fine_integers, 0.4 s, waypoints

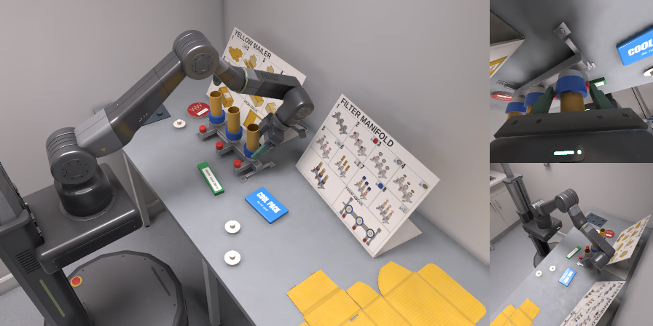R 598 -112 95, -51 32 -80, -53 -85 0, 70. Base. Camera -38 -951 1087, 41 57 -71, 82 -58 0
59837,-11227,9463,-27117,7752,9147,6962,0,0,0

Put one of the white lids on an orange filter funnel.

58189,-12973,25227,-28651,6469,7546,6962,-11,-10,4
